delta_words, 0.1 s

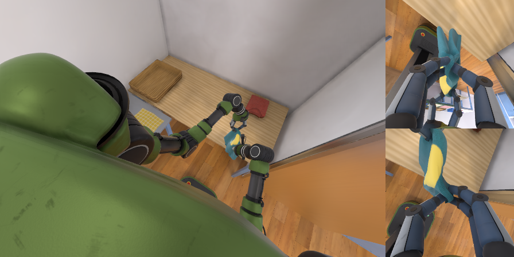R 298 763 258, 32 85 42, 95 -32 -7, 0, tips 0 -12 143, 12 5 146, -12 3 146. L 285 763 383, 3 95 -30, 100 -3 -1, 0, tips 0 10 144, 12 -7 146, -12 -8 146. Base. Camera 1022, 0 89 45, 100 0 0

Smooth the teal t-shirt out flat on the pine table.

R left 33 up 2 near 16 cw 5 tipleft 4t500520490i500482491m500483491 L left 16 up 2 near 14 tipaway 1 cw 6 tipleft 1 close 1t500481490i500516492m500516492
